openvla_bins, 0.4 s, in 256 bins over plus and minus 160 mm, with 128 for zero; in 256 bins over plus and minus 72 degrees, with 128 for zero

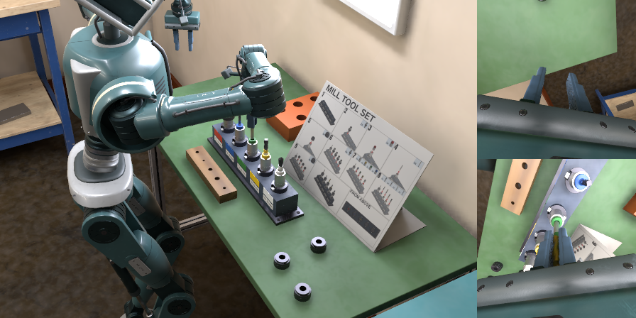R 39 -105 1766, 0 79 61, 35 -58 74, 9. L -184 -379 2101, -1 79 61, -100 -6 7, 34. Base. Camera 2014, 0 -79 -61

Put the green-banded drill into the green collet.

128 132 131 128 128 128 0 128 128 128 128 128 128 78 128 128 128
